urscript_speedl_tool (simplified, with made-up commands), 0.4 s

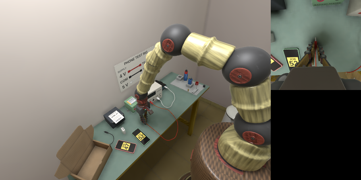R -42 825 642, -1 100 1, 76 0 65, 8. Base. Camera 844, -9 63 77, 99 14 0

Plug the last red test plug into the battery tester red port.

speedl(in_tool([0.002, 0.003, -0.057, 0.00, 0.00, 0.00]), a=5)
rq_move(255)
set_base([0.000, 0.000, 0.000])
